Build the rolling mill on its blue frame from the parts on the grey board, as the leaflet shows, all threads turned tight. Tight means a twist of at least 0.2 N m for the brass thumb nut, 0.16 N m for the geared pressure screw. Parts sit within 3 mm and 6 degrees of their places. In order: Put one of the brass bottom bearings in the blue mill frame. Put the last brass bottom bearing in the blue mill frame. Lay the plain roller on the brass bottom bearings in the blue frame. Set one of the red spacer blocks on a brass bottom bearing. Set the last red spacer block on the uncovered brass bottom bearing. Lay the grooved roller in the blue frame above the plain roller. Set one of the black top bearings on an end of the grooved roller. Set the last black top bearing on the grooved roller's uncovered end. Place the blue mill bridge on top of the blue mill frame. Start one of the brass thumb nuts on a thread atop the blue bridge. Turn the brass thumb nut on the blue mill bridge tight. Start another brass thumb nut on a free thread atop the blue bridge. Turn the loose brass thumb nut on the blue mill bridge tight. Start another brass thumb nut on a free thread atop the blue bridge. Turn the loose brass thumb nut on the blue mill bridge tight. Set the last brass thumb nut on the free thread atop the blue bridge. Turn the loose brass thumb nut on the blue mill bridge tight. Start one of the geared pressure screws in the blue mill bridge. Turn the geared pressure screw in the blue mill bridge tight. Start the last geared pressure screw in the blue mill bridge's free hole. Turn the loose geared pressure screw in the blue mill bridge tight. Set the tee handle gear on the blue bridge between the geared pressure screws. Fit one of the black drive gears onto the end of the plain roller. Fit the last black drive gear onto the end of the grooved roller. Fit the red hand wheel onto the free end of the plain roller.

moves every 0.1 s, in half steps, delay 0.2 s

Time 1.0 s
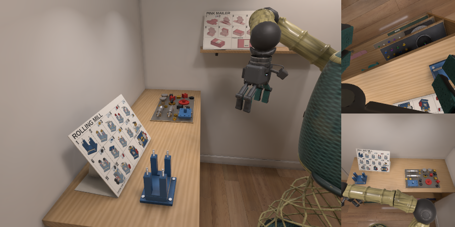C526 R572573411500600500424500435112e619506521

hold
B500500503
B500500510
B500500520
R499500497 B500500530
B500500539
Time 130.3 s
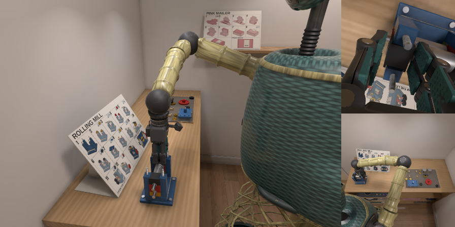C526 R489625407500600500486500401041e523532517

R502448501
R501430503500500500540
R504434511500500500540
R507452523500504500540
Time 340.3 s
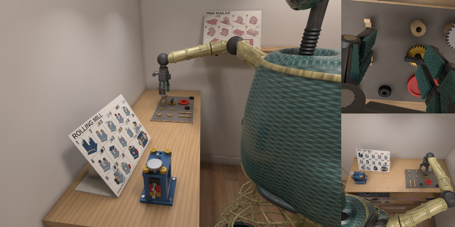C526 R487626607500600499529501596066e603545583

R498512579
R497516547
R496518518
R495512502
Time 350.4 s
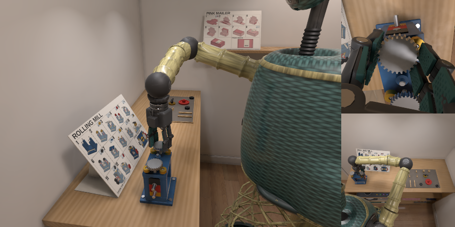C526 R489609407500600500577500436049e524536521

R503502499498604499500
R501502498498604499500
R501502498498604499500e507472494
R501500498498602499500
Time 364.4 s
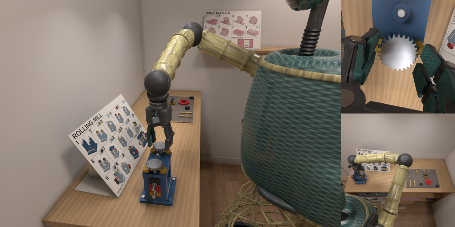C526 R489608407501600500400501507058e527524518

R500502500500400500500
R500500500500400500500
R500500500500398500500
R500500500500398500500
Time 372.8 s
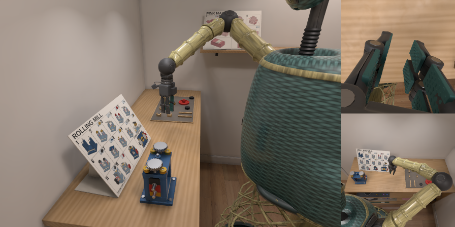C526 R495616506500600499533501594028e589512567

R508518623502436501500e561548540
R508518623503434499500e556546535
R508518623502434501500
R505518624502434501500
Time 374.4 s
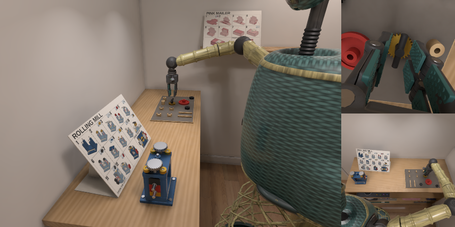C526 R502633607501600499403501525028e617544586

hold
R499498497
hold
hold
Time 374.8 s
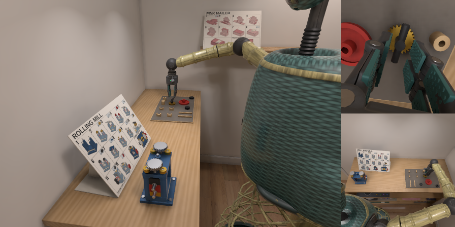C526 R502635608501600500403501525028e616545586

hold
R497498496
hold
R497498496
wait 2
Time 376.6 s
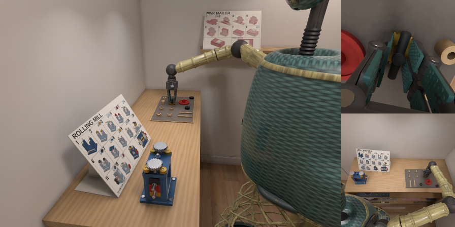C526 R502646608500600500403500525024e614549586

R501498498500500500500
hold
hold
hold
R498486499
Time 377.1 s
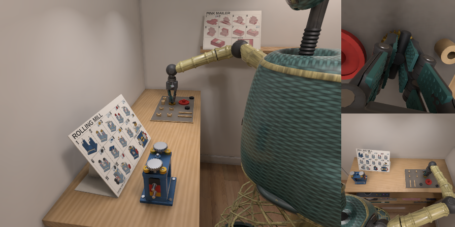C526 R502646608500600500403500525013e614549586

R499468497e509494500
R500444496
R499428488
R496436467
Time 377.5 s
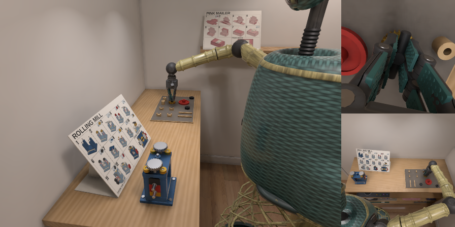C526 R502637607500600500403500525013e616547586

R495458440
R492472410500498500500
R491476387
R490474376498498499500
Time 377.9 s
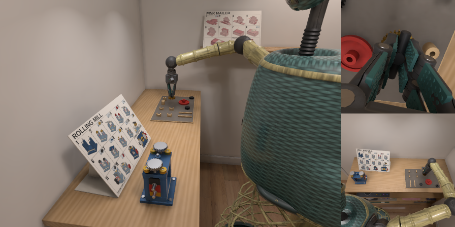C526 R500629592500600501403500525013e617541585

R490474371498498499500
R489476373498498499500
R490478371498498499500e477480492
R490476371
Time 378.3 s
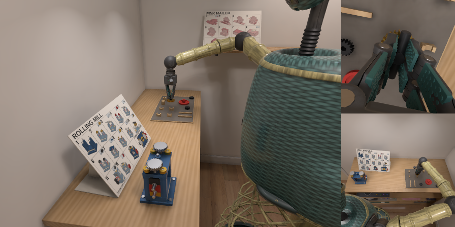C526 R499624568500600501403500523013e615535583

R490474371498498499500
R490474371498496499500
R490476371
R488476371499498502500
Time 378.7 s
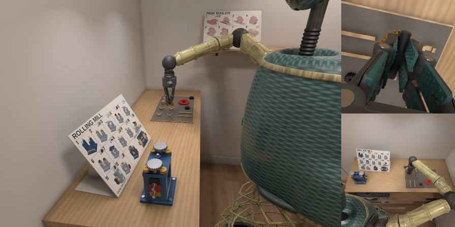C526 R497618537500600501402500521013e606530580

R488476371
R490478371498498499500e435476469
R490476371498496499500e432476466
R490478371e428472460
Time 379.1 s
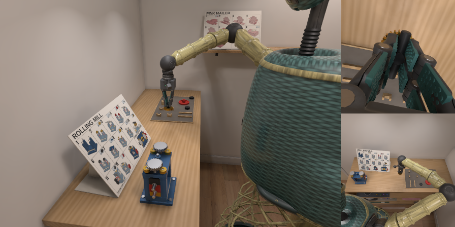C526 R495614509500600501402500520013e593523573

R488476371
R489476369498498499500
R490476371498496499500
R489478373
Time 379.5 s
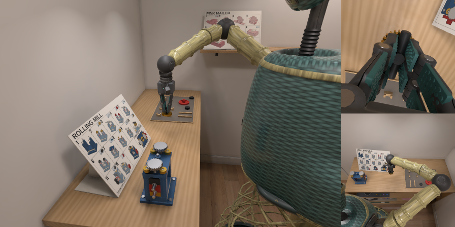C526 R493609480501600501402500518013e577515563

R490478371499498502500
R488476371499498502500
R489476369498498499500
R490476371498498499500
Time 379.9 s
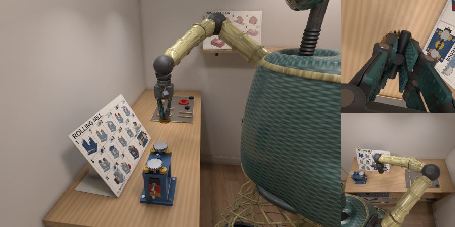C526 R491604452500600501401500516013e560508547

R489478373
R490478371499496502500
R490480371
R490484371
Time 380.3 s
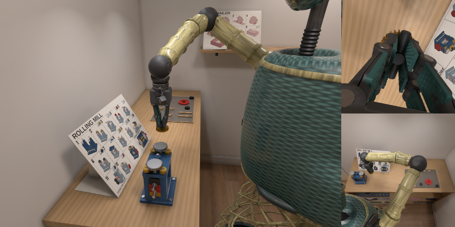C526 R489600428500600501401500515013e545503527

R490486376498498499500
R491488392
R492492414
R495498445
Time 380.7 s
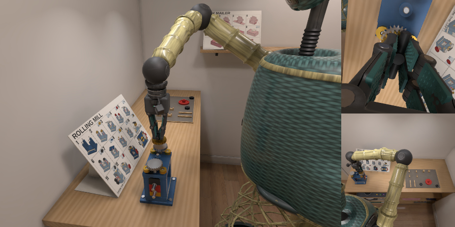C526 R487597399501600501401501513013e533501506

R498506472
hold
R500502500
hold
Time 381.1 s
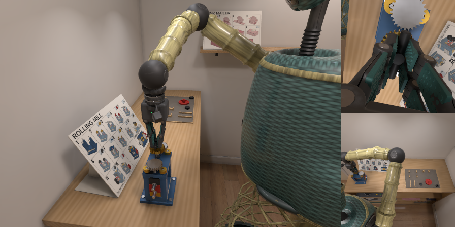C526 R487598394500600500401500513013e530502500

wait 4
R502498501
R502500501
hold
hold
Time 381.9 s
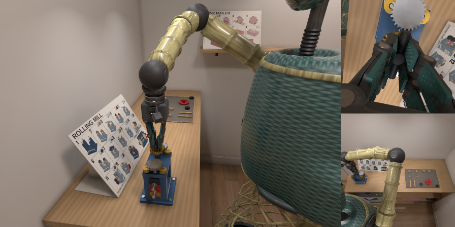C526 R487598394500600500401500513013e530502500

R500498500
hold
R501506498500502500500
R501512498
R501516498500502500500
R500516500
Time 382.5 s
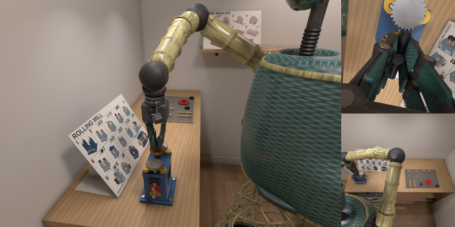C526 R487600394501600500401501514013e529502500

R501514503500502500500
R501510503
R499510502
R500510500
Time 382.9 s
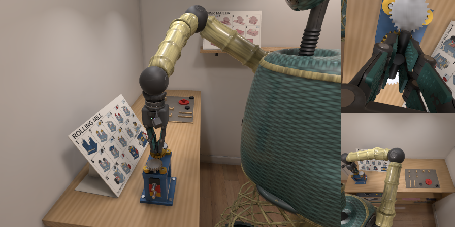C526 R487603394500600500401500516013e529504499

R502510501
R500506500
hold
hold
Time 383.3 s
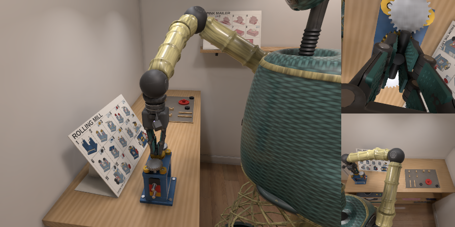C526 R487605394501600500401501516013e528504499

R502502501500500500510
hold
hold
hold
hold
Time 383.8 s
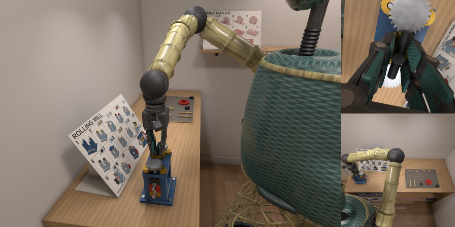C526 R487605394500600500401500516024e528505499

hold
R501486498
R500470500500500500526
R502454505
R502448514499504502500
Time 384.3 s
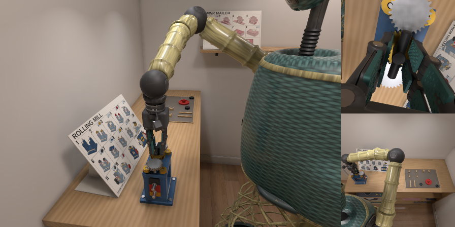C526 R487602394501600500401501516025e529503500

R504468537497510501500
R510494562496518500500
R514512586492536503500
R516518603488554506500
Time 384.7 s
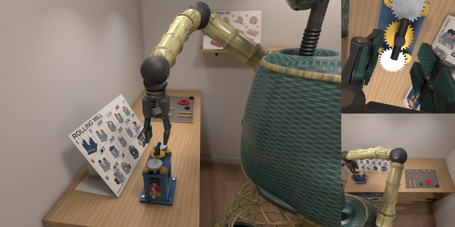C526 R488595400500600499402500521050e535500508

R519520611486562507500
R518520612486564507500
R518520612489564508500
R517520610490564511500
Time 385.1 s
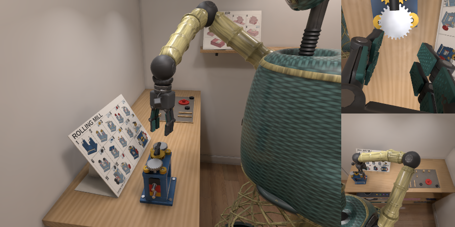C526 R492600426492599490423500563050e551497529

R517520610491566514500
R518520612494566513500
R515520613496564514500
R516520611498564514500
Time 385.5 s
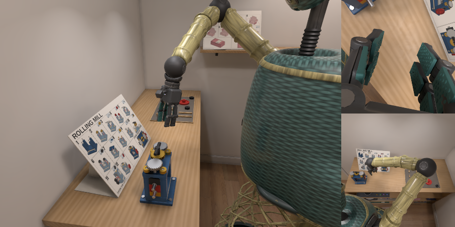C526 R495604448479597490457500590050e571491542

R516520611499566515500
R516520611502566514500
R515520613505566513500
R515520613507566514500
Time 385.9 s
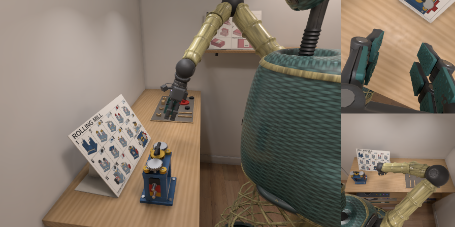C526 R499609476465594503511501599050e586485546

R517520614508566515500
R520522613509566513500e513512519
R522524612513566510500e504516520
R527526612514566509500e497514512
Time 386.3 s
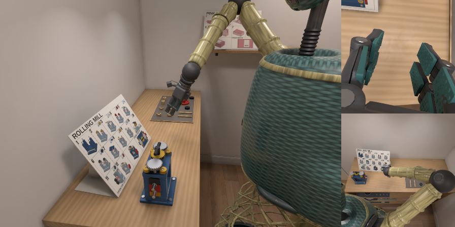C526 R503613498462590522552501585050e593486550

R533526608515566509500
R535526607516566508500
R535526609517566506500
R534526611518566504500
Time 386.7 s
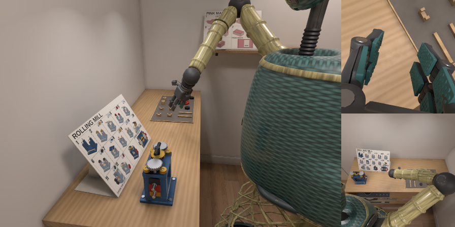C526 R510619522472584547587501550050e593490553

R535528609518566500500
R536526606519568498500
R536526606519568498500
R535526607518566495500
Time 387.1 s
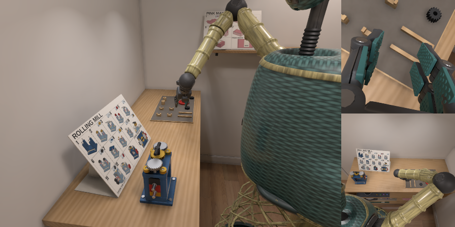C526 R519626549503576565600500496050e588495556

R536526610517564492500
R537526608515558492500
R531526594510540494500
R524524576504520497500
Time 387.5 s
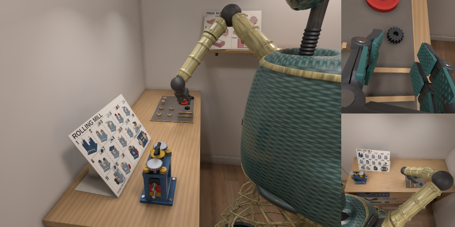C526 R527632573537568564587500450050e583503559

R515522547503506499500
R506520520
R498514504
hold
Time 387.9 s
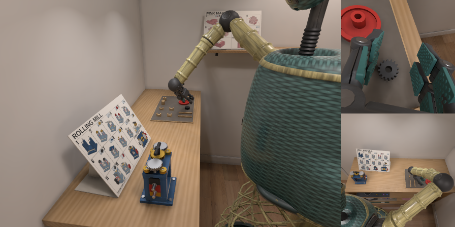C526 R531638585543566561582500442050e584508563

hold
hold
hold
hold
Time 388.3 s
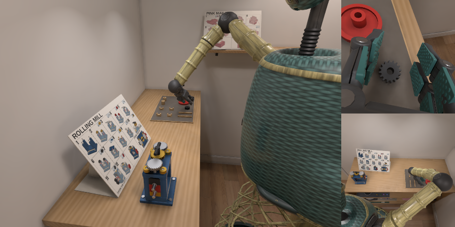C526 R531638585543566562582500443050e584509563

R498498499
hold
R499498497
hold
hold
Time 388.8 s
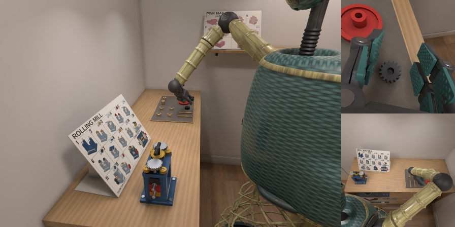C526 R530638585543566562582500443050e583509563

hold
R500508500500508500496
R500518500500514500500
R499530502500516500500
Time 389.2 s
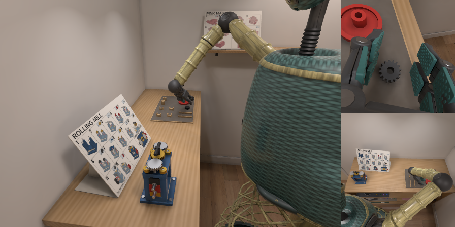C526 R531639585544566561581500441049e583509563

R500540500500514500500
R500534500
R500522500500502500500
R500510500
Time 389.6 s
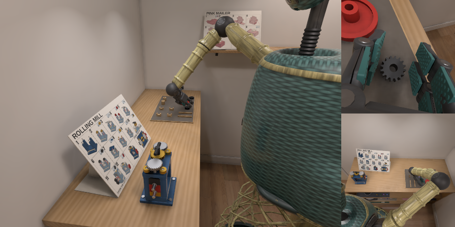C526 R531647585550566556575500433046e579515564

hold
hold
R501498498500500500477
hold
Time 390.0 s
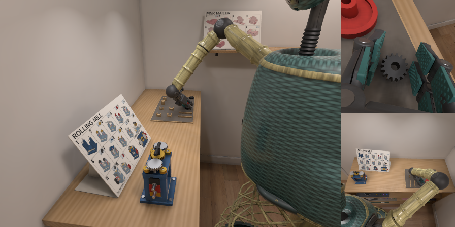C526 R531648585550566556574500433046e578517564

hold
hold
hold
hold
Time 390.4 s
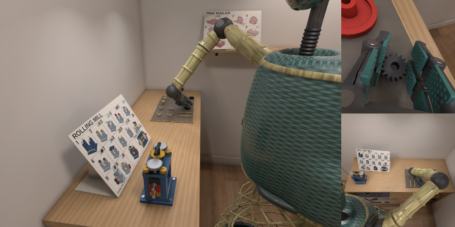C526 R531648585550566556574500433032e578516564

R498488499
R499472497500498500500
R496454489499494502500
R492442481496490503500
R482452458492476507500
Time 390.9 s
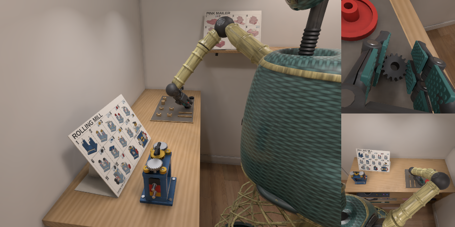C526 R530642584548567557576500435032e581512563

R474470439490462513500e540466499
R471482426484452515500e548474505
R470486424479446517500e558476508
R470486424477442516500
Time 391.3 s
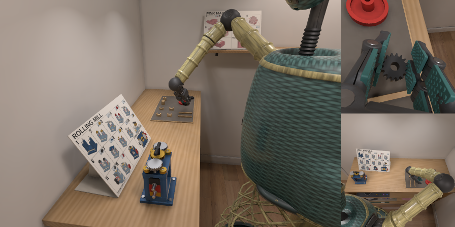C526 R525635572527575561590502457032e589504563

R469484421476442513500
R469486421473442510500
R469488421472442507500
R467486420471440504500
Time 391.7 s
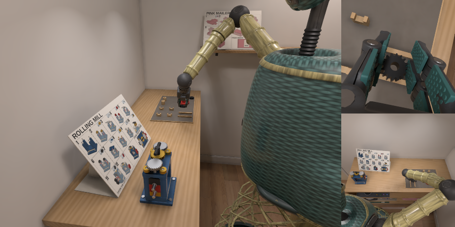C526 R519632555495586551600507498032e602501565

R470486419472440502500
R470486419471440500500
R470486419470442497500
R469484421472442493500
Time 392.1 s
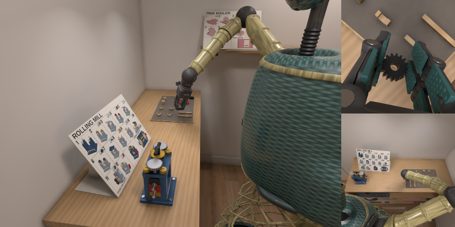C526 R512629537476594525591512540032e611502568

R470484419475442493500
R471486420478448490500
R471486425480456491500
R478490443486468493500
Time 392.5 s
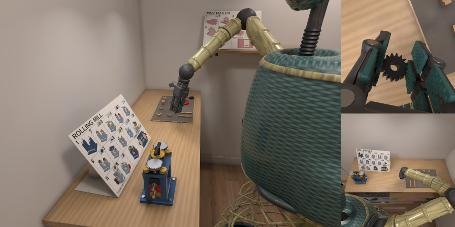C526 R505625518479598495565518574032e609506570

R488494465491482496500
R495498482495492497500
hold
hold
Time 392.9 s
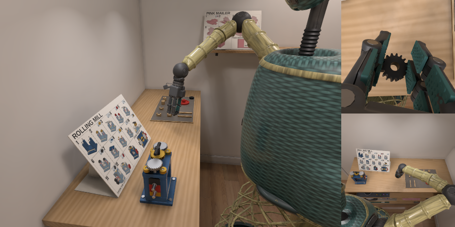C526 R503624511483598487557520580032e605509571

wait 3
R500500500
hold
hold
B500500501
B500500508
B500500520
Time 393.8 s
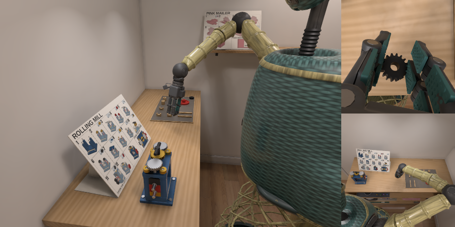C526 R503624511483598487556521580032e604509571

B500500534
R497500496 B500500546
R497500496 B500500556
B500500564
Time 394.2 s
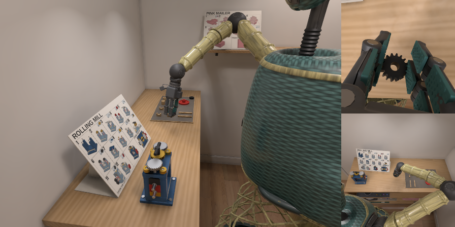C526 R493624500484598485548521585032e588509569

R499498497 B500500570
B500500573
B500500572
B500500569
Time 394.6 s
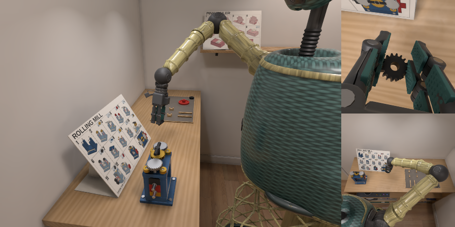C526 R477624475487598483532521592032e554509559

B500500563
B500500554
B500500543
B500500530
